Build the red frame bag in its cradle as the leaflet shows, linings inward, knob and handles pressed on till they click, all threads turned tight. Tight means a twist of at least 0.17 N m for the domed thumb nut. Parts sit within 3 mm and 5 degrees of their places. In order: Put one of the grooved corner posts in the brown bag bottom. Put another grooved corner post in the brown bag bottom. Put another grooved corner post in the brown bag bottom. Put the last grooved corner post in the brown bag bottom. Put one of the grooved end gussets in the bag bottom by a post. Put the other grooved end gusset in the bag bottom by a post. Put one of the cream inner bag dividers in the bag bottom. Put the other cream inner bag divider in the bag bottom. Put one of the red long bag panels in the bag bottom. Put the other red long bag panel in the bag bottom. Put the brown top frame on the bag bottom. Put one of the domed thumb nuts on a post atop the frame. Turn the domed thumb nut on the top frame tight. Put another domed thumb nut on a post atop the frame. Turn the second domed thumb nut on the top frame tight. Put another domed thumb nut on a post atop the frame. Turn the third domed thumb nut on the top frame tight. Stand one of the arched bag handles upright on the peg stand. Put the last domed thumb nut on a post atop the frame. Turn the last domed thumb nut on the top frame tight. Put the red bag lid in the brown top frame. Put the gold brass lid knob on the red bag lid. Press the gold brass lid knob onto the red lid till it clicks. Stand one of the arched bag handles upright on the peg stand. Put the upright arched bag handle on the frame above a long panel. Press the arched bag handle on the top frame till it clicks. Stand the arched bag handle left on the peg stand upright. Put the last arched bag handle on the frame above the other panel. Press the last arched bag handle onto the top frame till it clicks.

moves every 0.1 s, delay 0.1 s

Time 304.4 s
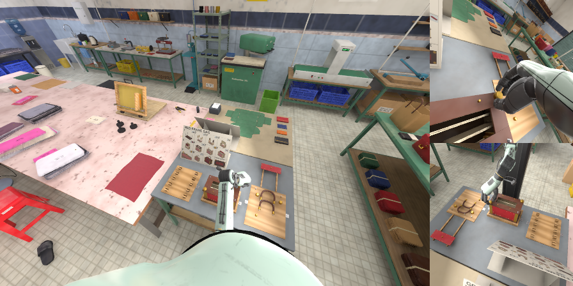C546 R539715364500600500587500549019t519537649i531576650m508574650r487548579e505669261 E523546

R500501500500519500500t502517494i499492497m500493496r500500496
R500500500500532500500t502516495
R500500501499539500500t503516495i499491497r500500496
R500500501499543500500t505517494i498490497m499492496r500500497
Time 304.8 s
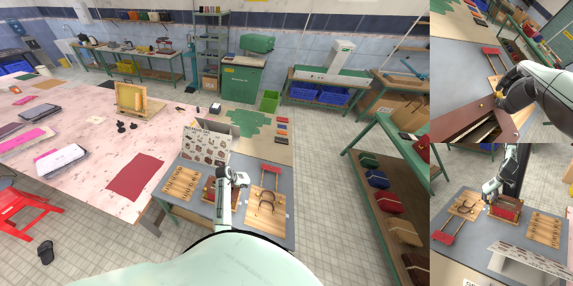C546 R538716364500600501599500515014t517540648i531575649m508573649r487548576e505666272 E523546

R501499500499544500500t507515496i498492498m499493497r500500497
R501499500499543500500t510517495i498491498m499492497r500501497
R501499501499536500500t511520493i497488496r500501497
R502498502499519500500t513520493r500501497
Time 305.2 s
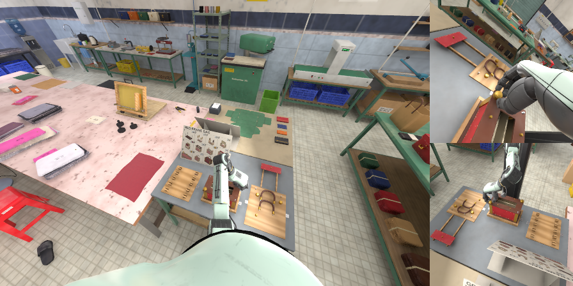C546 R538716364501600500588499453011t513542647i532575650m507568647r487549572e506658291 E523546

Rm500497499r500501497
Rt514519494m500498499
hold
R502499501t515517494m500499499r499502499
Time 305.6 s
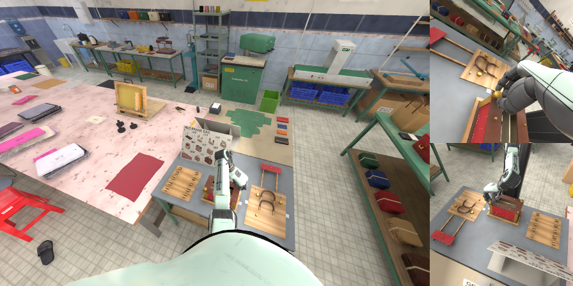C546 R538716364501600499583499444010t513542647i531575650m507568647r487550568e506657292 E523546

Rt509511497i498492498m500499500r500501499
R502497501501499500500t501502500i500499500m500499500r500499500
R502496501501497500500t499500500i500501500m500501500
R502497501500495500500t500500499r500499501
